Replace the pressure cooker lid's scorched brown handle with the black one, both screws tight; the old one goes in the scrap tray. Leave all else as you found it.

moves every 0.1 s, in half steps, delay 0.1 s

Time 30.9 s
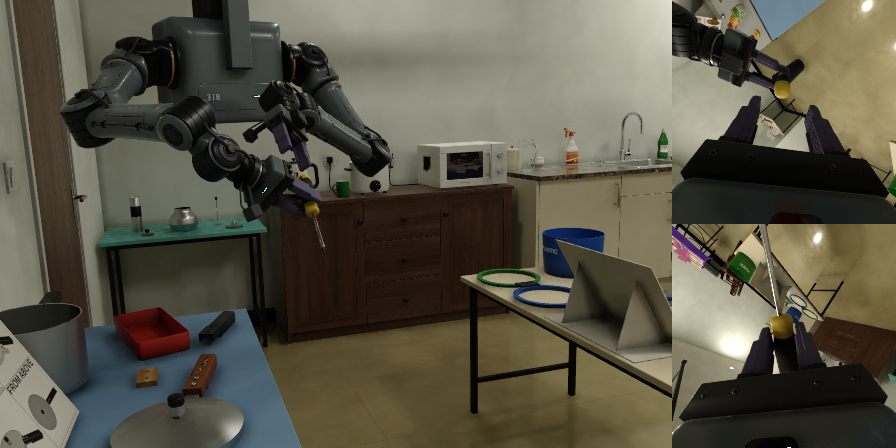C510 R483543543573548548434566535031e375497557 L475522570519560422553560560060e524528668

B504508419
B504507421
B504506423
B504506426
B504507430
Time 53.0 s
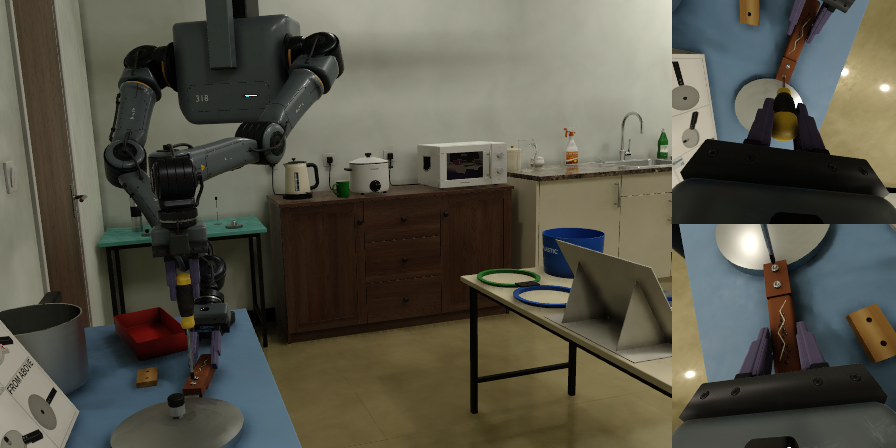C510 R428624540503571429400500496034e372524618 L428580516500600500599500510029e458515595

L500500500500616500500
L500500498500616500500
L500500498500616502500
L500500498501616502500
L500500498502616500500
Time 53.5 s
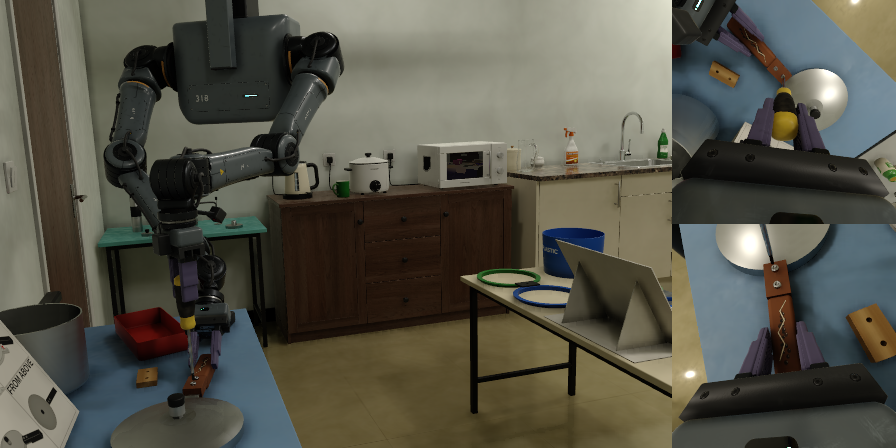C510 R428624540503571429400500496034e372524618 L428580516500600500552500415029e465521598

L500500498500618500500
L500500500500618502500
L498500500500616502500
L499498498500616500500
L498500500500616500500
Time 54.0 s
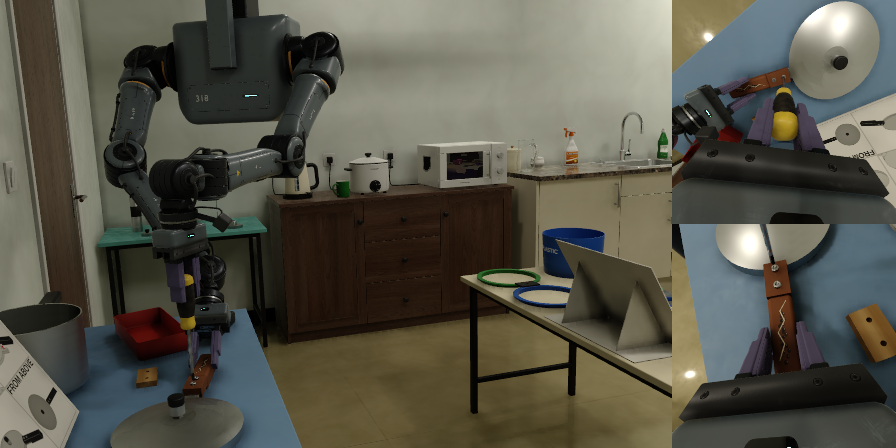C510 R428624540503571429400500496034e372524618 L428580516500600500446500416029e468522597

L500500500500608500500
L500502500502568500500
L500504500
L498508500
L500514500
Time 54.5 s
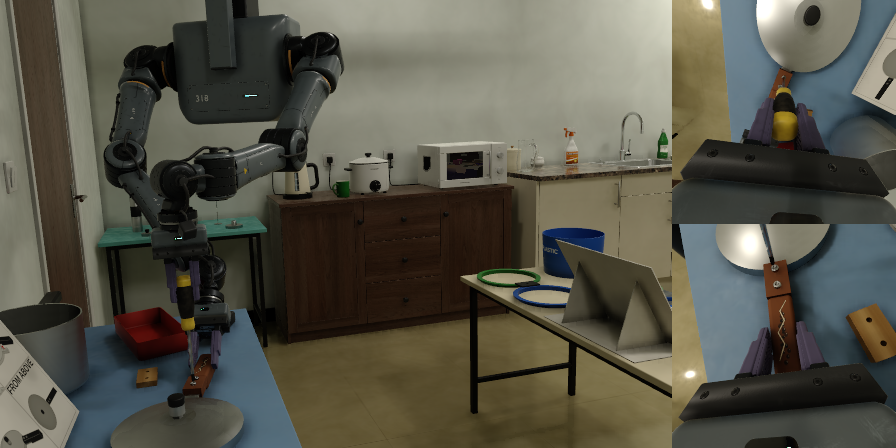C510 R428624540503571429400500496034e372524618 L428581516500600500403500476029e470518593

hold
L500504500498500500500
hold
hold
L502504500498450500500
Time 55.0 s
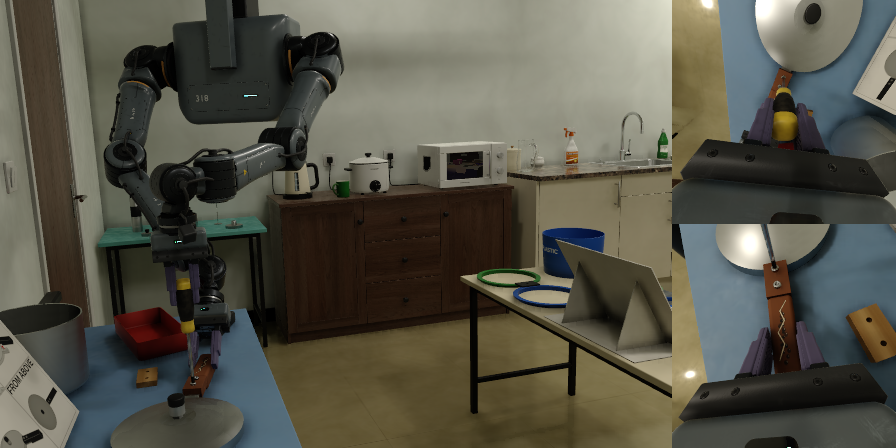C510 R428624540503571429400500496034e372524618 L428582516500600501403500476029e470518592

L501504502498400500500
L500504502498382500500
L500504500498380500500
L502504500500380502500
L502504500500380502500
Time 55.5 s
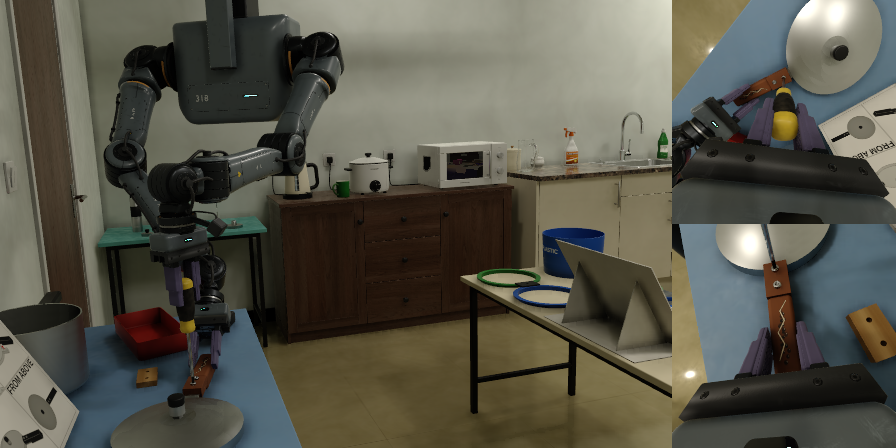C510 R428624540503571429400500496034e372524618 L428582516501600500451501413029e468521596

L500504502498380501500
L500504502498380500500e480496505
L500504500498380501500
L500504500498380501500
L500504500498380501500
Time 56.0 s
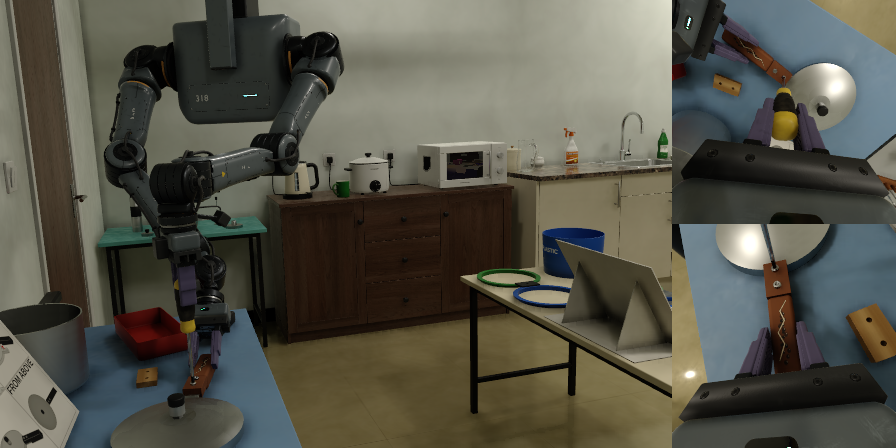C510 R428624540503571429400500496034e372524618 L428582516501600501557500418029e464520598

L500504500498380501500
L500504500498380501500
L500504500498380501500
L500504498498380501500
L499504498498380500500
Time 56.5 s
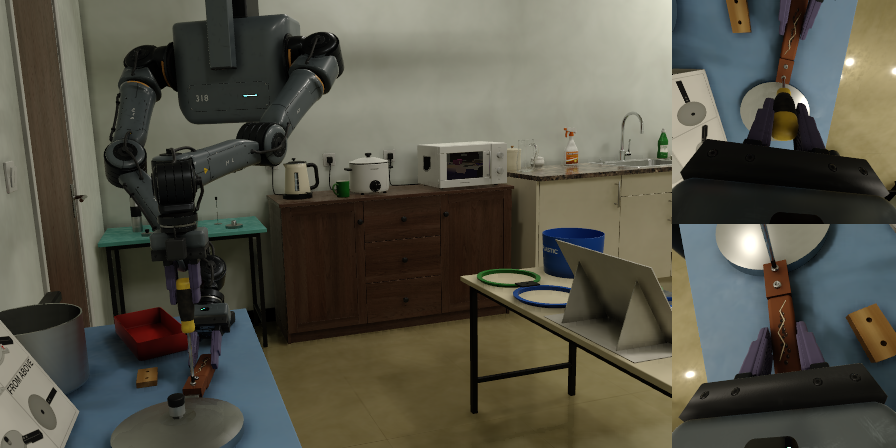C510 R428624540503571429400500496034e372524618 L428582517500600501599500516029e457514595

L498504500498380500500
L500504500498380500500
L500504500498380500500
L500504500498382500500
L500504500498382500500
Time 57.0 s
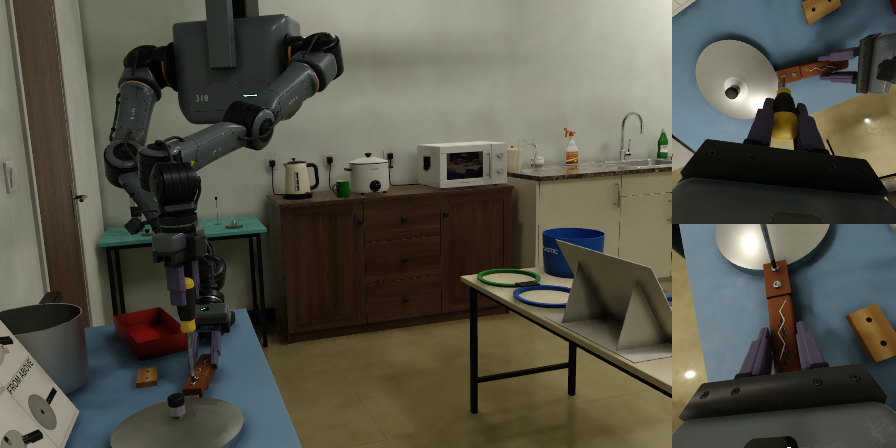C510 R428624540503571429400500496034e372524618 L428582516500600501527499596029e451503591

L500502500498398500500
L500488500498482500500
L500474500498570501500
L500482500500610502500
L500498500500616500500e510526511
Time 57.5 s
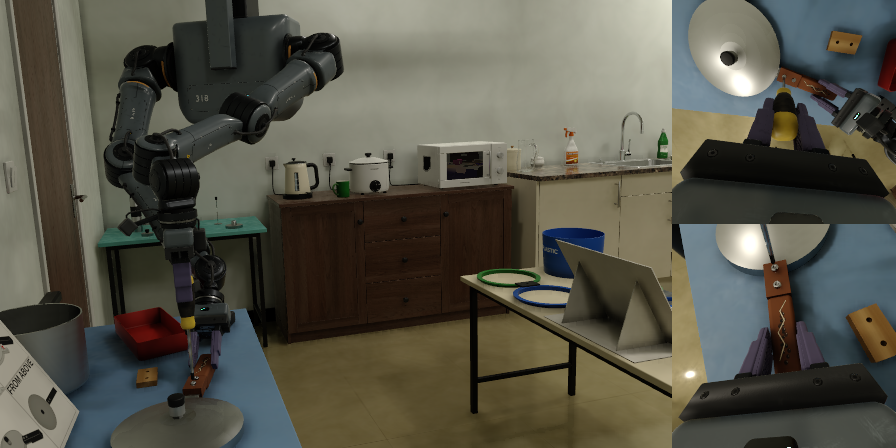C510 R428624540503571429400500496034e372524618 L428579516500600500490500599029e450500590

L502506500500618498500
L500504500500618500500
L500502498500618500500
L500502500500618500500
L502504500500618500500
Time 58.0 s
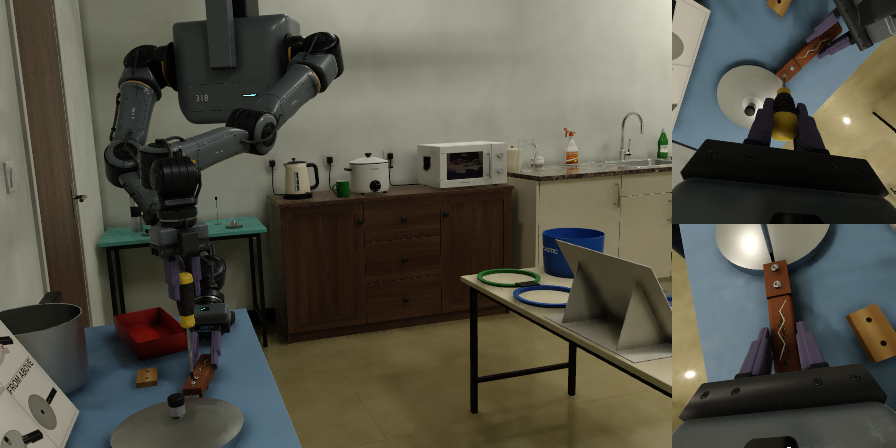C510 R428624540503571429400500496034e372524618 L428579516500600500585500553029e453508593

L502502500500616500500
L500500500500616500500
L500500500500618500500
L500502500502618500500
L500502498502616500500
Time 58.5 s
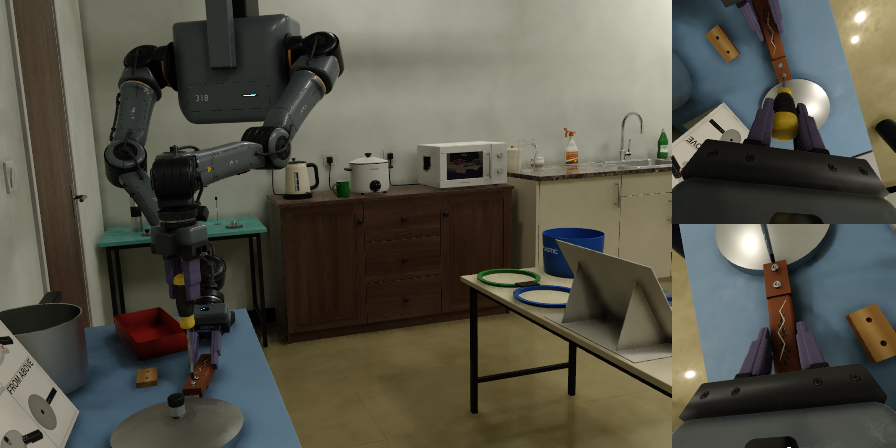C510 R428624540503571429400500496034e372524618 L428580516501600500584499446029e461518597

L499498498500616502500
L502500500500616502500
L500500500500616502500
L500500500500616500500
L500500500500616500500
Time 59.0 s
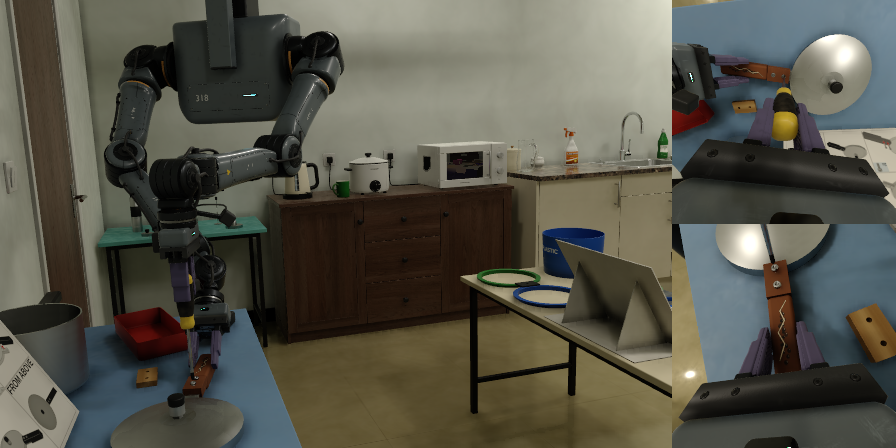C510 R428624540503571429400500496034e372524618 L428580516500600500488500401029e467522598

L500500500500616500500
L499498498500618500500
L500500498502610500500
L500502500502566500500
L500504500500522502500
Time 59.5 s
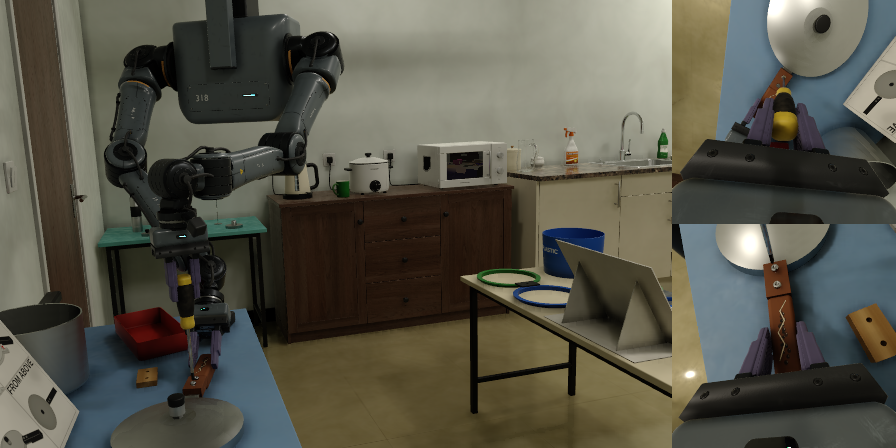C510 R428624540503571429400500496034e372524618 L428580516501600500406501466029e469520595

L500510502
L500514500
hold
L500504500
hold
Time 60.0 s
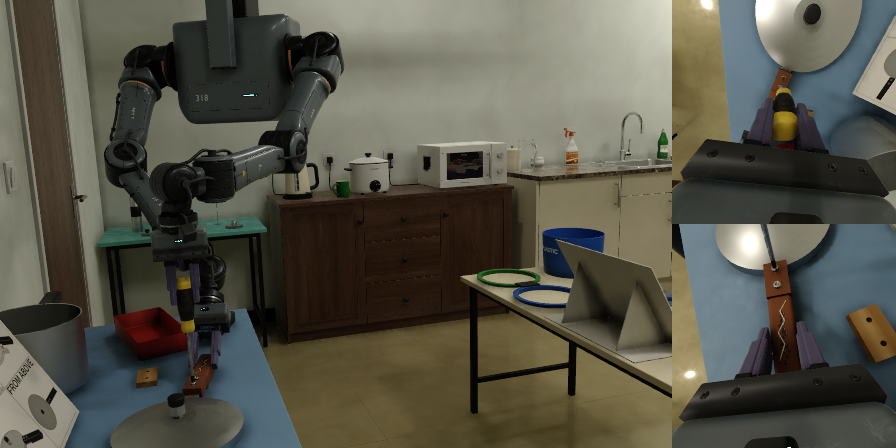C510 R428624540503571429400500496034e372524618 L428582516500600500403500476029e470519594

hold
L500504500500450500500
L500504500500400500500
L500504500498382500500
L502504500498380501500
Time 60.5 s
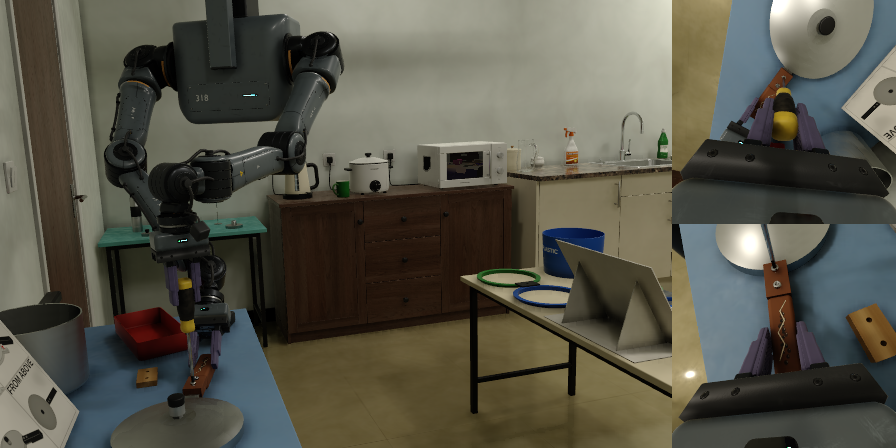C510 R428624540503571429400500496034e372524618 L428582516501600500418501443029e469520595

L502504500500380502500
L500504500500380502500
L498504500498380500500e478496505
L498504501498380500500
L500504500498380501500
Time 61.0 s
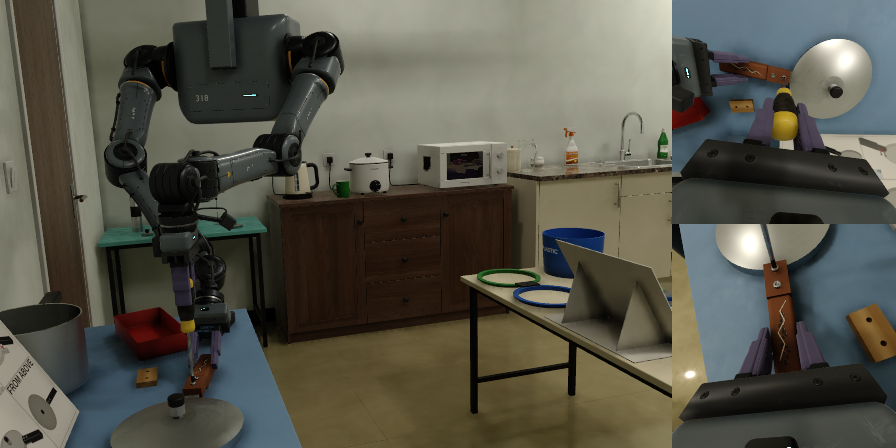C510 R428624540503571429400500496034e372524618 L428582516501600501516501401029e465521597

L500504500498380501500
L500504500498380501500
L500504500498380501500
L500504500498380501500
L498504500496380499500
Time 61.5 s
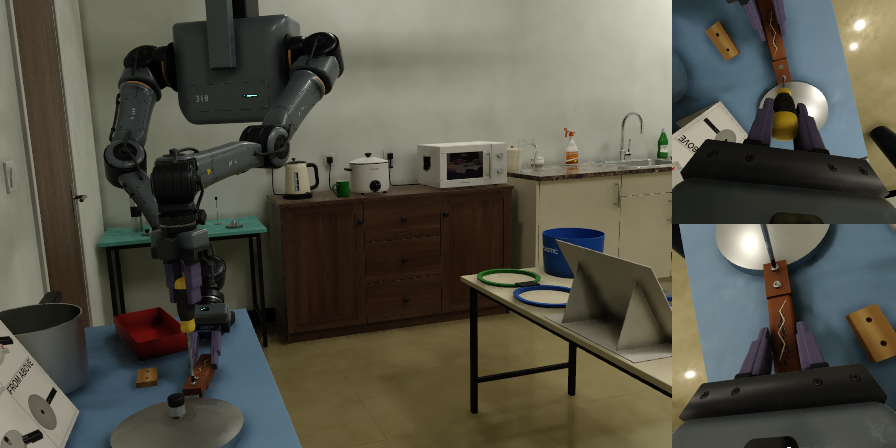C510 R428624540503571429400500496034e372524618 L428582516500600501596500471029e459515595

L500504498496380499500
L500504498498380501500
L500504500498380501500
L500504500498380500500
L500504500498380500500
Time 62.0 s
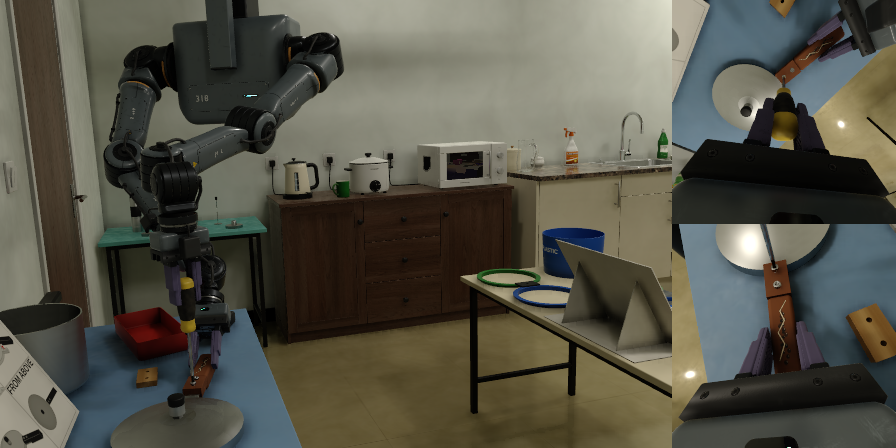C510 R428624540503571429400500496034e372524618 L428582516500600501567499574029e452505592

L500504500498380500500
L500504500498382500500
L500502500498398500500
L500488500498480500500
L500474500500570500500
